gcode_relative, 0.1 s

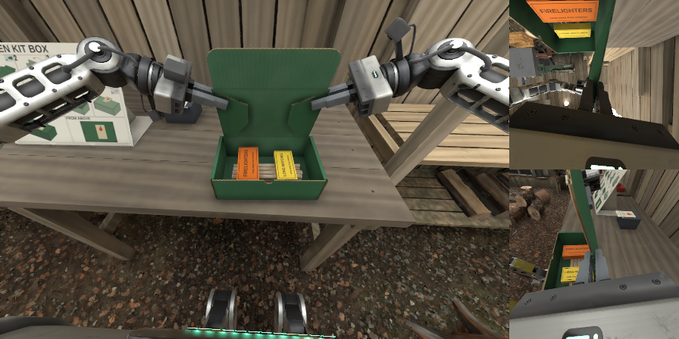R 486 -118 1028, 8 92 -38, 96 3 28, 7. L 478 92 1029, 15 -91 -38, 96 4 28, 6. Base. Head 3 48. Camera 118 4 1210, 66 3 -75, 4 -100 0

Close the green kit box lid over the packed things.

T1 G91 G1 X-11.4 Y-0.4 Z-5.9 A0.2 B-5.9 C-0.1 S0.2
T2 G91 G1 X-11.6 Y-0.5 Z-5.9 A0.3 B-5.9 C0.0 S0.3
